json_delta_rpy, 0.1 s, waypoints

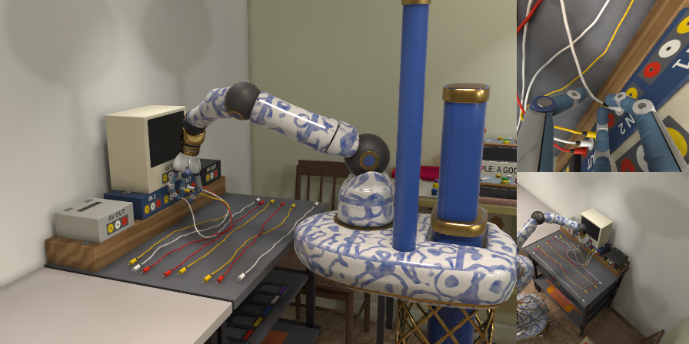R 678 -121 106, 26 -1 -96, 96 0 26, 25, tips 0 -34 147, 12 5 145, -12 6 145. Base. Camera -211 1329 608, 38 -89 -25, -92 -39 -2

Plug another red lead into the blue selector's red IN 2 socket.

{"arm": {"position": {"x": 0.2, "y": -0.2, "z": -0.5}, "grip": 0.16, "thumb": {"thumb_x": 0.0, "thumb_y": 0.3, "thumb_z": -0.6}, "index": {"index_x": -1.5, "index_y": 0.7, "index_z": 1.2}, "middle": {"middle_x": 1.8, "middle_y": 0.4, "middle_z": 2.3}}, "base": {"forward": 0.0, "left": -0.6, "turn_left": 0.0}}
